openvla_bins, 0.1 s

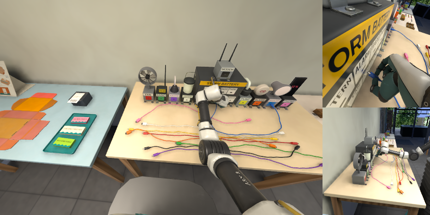R 387 -32 762, 2 31 95, 100 2 -2, 1, tips 18 34 107, 19 55 109, 7 45 62, -10 43 56, -22 42 50. Base. Camera 582, -1 -68 -74

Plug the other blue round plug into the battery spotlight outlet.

128 128 128 128 128 128 0 128 128 128 128 128 128 128 128 128 128 128 128 128 128 128 128 128 128
